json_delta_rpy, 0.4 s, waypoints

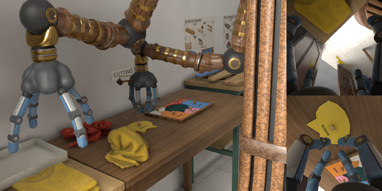R 558 -109 86, -1 -1 -100, 29 -96 1, 32, tips 0 -26 179, 26 0 179, 0 26 178, -25 0 179. L 303 517 241, 0 0 -100, 0 -100 0, 195, tips 0 110 179, 110 0 179, 0 -110 179, -110 0 179. Base. Camera -351 898 514, 65 -72 -26, -75 -66 -6

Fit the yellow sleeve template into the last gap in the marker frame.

{"right": {"position": {"x": 11.5, "y": 34.4, "z": -4.0}, "rotation": {"roll": 0.9, "pitch": -0.6, "yaw": 1.9}, "thumb": {"thumb_x": 0.0, "thumb_y": 0.7, "thumb_z": 0.0}, "index": {"index_x": 0.7, "index_y": 0.0, "index_z": -0.5}, "middle": {"middle_x": 0.0, "middle_y": 0.1, "middle_z": 0.0}, "ring": {"ring_x": 0.0, "ring_y": 0.1, "ring_z": -0.6}}, "left": {"position": {"x": -0.1, "y": -0.1, "z": 0.0}}, "base": {"forward": 0.1, "left": -0.1, "turn_left": 0.0}}
